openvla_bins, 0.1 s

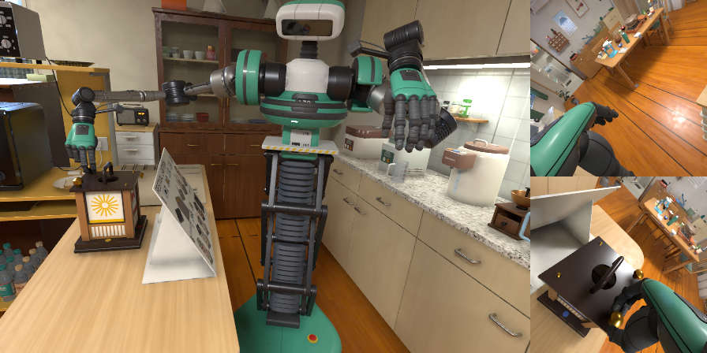R -555 -30 949, -13 89 45, 32 46 -83, 20, tips 14 29 124, 24 64 125, 6 64 125, -10 40 60, -21 39 54. L 256 -77 592, -6 95 32, 10 -31 95, 96, tips 15 12 123, 21 -106 124, 4 -106 125, -13 -107 122, -28 -104 102. Base. Camera 1367, 6 -95 -32

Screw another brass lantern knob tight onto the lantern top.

127 128 128 126 167 141 13 128 128 128 128 128 128 128 128 128 128 128 128 128 128 128 128 128 128 128 128 128 255 128 128 128 128 128 128 128 128 128 128 128 128 128 128 128 128 128 128
